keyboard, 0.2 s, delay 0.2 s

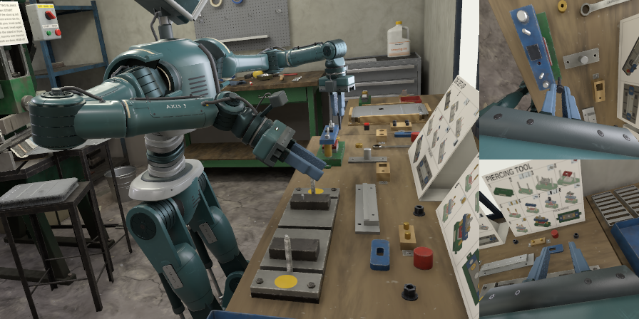R 117 279 753, 77 59 -23, -29 1 -96, 38. L 300 319 1391, 2 100 0, 72 -2 -70, 12. Base. Camera 502, -4 31 95, 99 12 0

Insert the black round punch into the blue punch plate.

L> a6 f3 w15 q4 x12
